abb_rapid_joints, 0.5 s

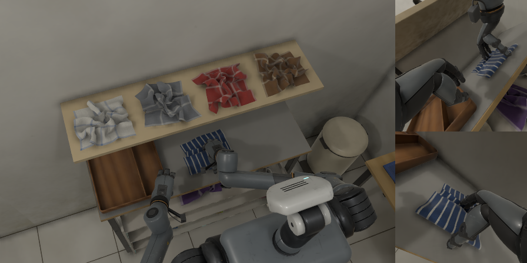R joints 25 25 -62 93 -3 -69 75, 531 -26 38, 0 0 -100, 100 -4 0, 96, tips 17 -9 123, 29 103 125, 6 103 125, -18 103 121. L joints -14 46 -35 108 -34 -11 67, 471 168 78, 41 -20 -89, -81 37 -46, 26, tips 16 -26 123, 25 -68 125, 6 -68 124, -14 -68 121. Torso joints 706. Base. Camera -73 291 1501, 44 -19 -88, -34 -94 3
T_ROB_R: MoveAbsJ [24.6,24.7,-62.2,92.6,-2.6,-69.0,74.5], vmax, fine, tool0;
T_ROB_R: g_MoveTo 95.5;
T_ROB_R: Set_thumb [16.5,-9.2,122.8];
T_ROB_R: Set_index [28.7,102.6,124.6];
T_ROB_R: Set_middle [5.6,103.1,124.8];
T_ROB_R: Set_ring [-17.6,102.5,121.1];
T_ROB_L: MoveAbsJ [-14.5,46.0,-35.0,108.4,-33.8,-10.7,66.7], vmax, fine, tool0;
T_ROB_L: g_MoveTo 25.8;
T_ROB_L: Set_thumb [16.5,-25.8,123.4];
T_ROB_L: Set_index [25.4,-68.0,124.9];
T_ROB_L: Set_middle [5.6,-68.1,124.5];
T_ROB_L: Set_ring [-14.5,-68.4,121.2];
Set_torso [705.6];
Set_base [0.0,0.0,0.0];

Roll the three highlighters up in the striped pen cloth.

T_ROB_R: MoveAbsJ [24.5,24.2,-62.5,90.8,-3.1,-67.6,74.9], vmax, fine, tool0;
T_ROB_R: g_MoveTo 93.6;
T_ROB_R: Set_thumb [16.6,-8.7,122.9];
T_ROB_R: Set_index [28.3,102.0,124.2];
T_ROB_R: Set_middle [5.6,102.1,124.8];
T_ROB_R: Set_ring [-17.1,101.9,121.3];
T_ROB_L: g_MoveTo 26.0;
T_ROB_L: Set_thumb [16.6,-26.3,123.4];
T_ROB_L: Set_index [25.3,-67.2,124.9];
T_ROB_L: Set_middle [5.6,-68.2,124.4];
T_ROB_L: Set_ring [-14.4,-68.5,121.2];
